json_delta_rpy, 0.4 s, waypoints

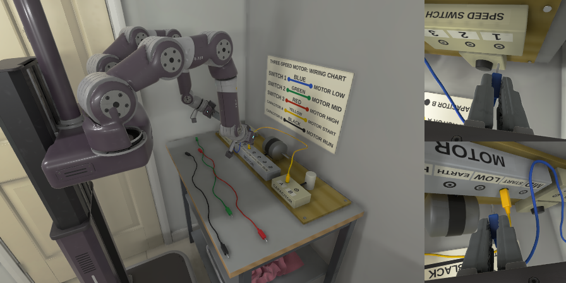R 557 18 120, 63 46 -63, -58 81 1, 11. L 560 297 117, 75 -21 -63, 26 97 -1, 11. Base. Camera 97 -730 610, 31 82 -49, 92 -39 -6

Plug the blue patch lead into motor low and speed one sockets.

{"right": {"position": {"x": 17.8, "y": -3.6, "z": -13.9}, "rotation": {"roll": 0.8, "pitch": -2.0, "yaw": -1.5}, "grip": 0.00}, "left": {"position": {"x": 13.3, "y": -1.1, "z": -13.7}, "rotation": {"roll": -0.5, "pitch": -2.7, "yaw": -0.6}, "grip": 0.00}, "base": {"forward": 0.7, "left": 0.6, "turn_left": 0.0}}
